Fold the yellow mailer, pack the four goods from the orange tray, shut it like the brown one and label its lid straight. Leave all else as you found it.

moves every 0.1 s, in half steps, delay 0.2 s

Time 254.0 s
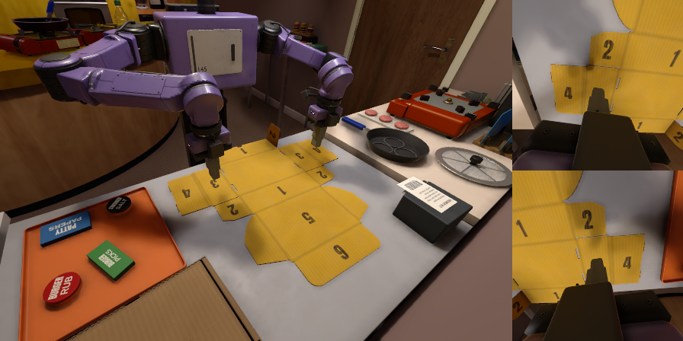C538 R477601361504600503417505444000e394545382 L557601408495600499411495455000e581557490

R495572436e528532500 L558570473e482530485
R498564465e517530503 L532564484e486526492
R499544487 L511544494
hold
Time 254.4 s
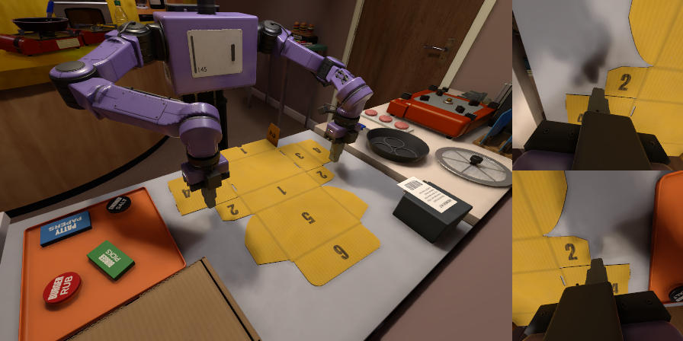C538 R476611346500600501418500443000e400549382 L571611401499600501410500456000e578561485

hold
hold
hold
R500504497 L500504500
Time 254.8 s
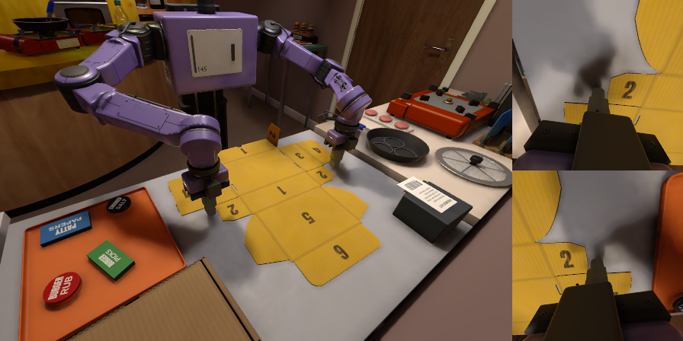C538 R476615345500600500418500443000e401551382 L572615401500600500410500456000e577563485

R500508497 L499508499
R500512497 L499514499
R500516497 L499516496
R499516496 L499516496
R500514497 L497512497
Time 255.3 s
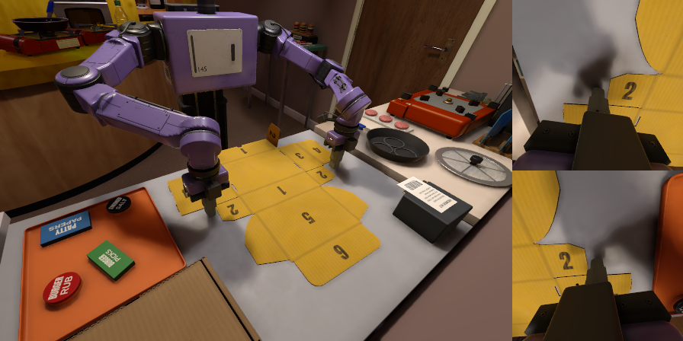C538 R476616345500600500418500443000e402552382 L572616401500600500410500456000e576563485

R506508503 L491508494
R514504508 L484504493
R518500510 L480504489
R517500508 L479504487
